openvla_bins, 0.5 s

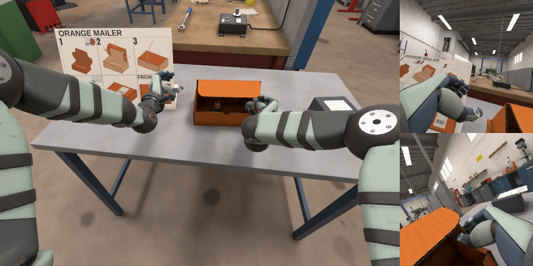R 208 -125 647, -24 -61 75, 96 -28 8, 0, tips 12 28 104, 18 41 105, 3 40 104, -10 39 102. L -81 -170 608, 64 -30 71, 57 81 -17, 43, tips 13 -11 105, 18 -67 105, 3 -67 105, -10 -68 102. Base. Camera 495, 0 -68 -73

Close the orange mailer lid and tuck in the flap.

128 128 128 128 128 128 0 129 128 129 128 128 128 129 128 128 128 128 128 183 108 103 127 114 194 137 128 128 128 128 128 128 128 128 128 128 128 128 128 128 128
